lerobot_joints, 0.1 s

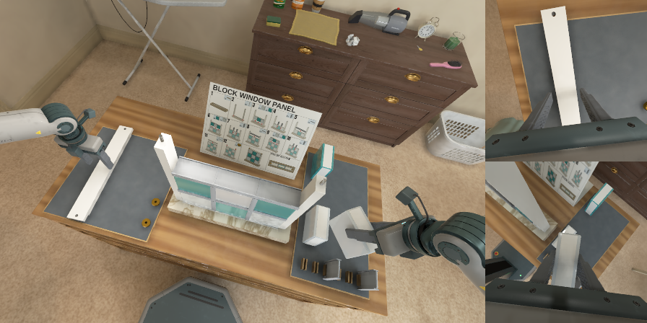R joints 115 78 -108 128 -87 76 16, 491 -381 280, 24 15 -96, 55 -83 0, 50. L joints 91 69 -115 101 -95 66 -143, 532 494 63, 0 1 -100, 8 -100 -1, 69. Torso joints 795. Base. Camera 257 -59 878, 49 5 -87, 27 -96 10
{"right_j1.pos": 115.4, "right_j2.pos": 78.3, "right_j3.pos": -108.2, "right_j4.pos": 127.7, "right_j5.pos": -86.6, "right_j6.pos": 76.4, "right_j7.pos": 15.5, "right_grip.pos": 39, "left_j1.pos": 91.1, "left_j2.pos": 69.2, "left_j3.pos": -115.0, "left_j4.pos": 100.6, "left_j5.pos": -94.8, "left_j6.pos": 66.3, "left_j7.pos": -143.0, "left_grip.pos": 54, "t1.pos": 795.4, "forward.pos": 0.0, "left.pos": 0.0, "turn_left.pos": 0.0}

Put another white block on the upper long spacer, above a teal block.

{"right_j1.pos": 116.0, "right_j2.pos": 78.6, "right_j3.pos": -106.3, "right_j4.pos": 128.1, "right_j5.pos": -81.7, "right_j6.pos": 77.8, "right_j7.pos": 3.5, "right_grip.pos": 31, "left_j1.pos": 91.1, "left_j2.pos": 69.2, "left_j3.pos": -115.0, "left_j4.pos": 100.6, "left_j5.pos": -94.8, "left_j6.pos": 66.3, "left_j7.pos": -143.0, "left_grip.pos": 54, "t1.pos": 795.5, "forward.pos": 0.0, "left.pos": 0.1, "turn_left.pos": 0.0}
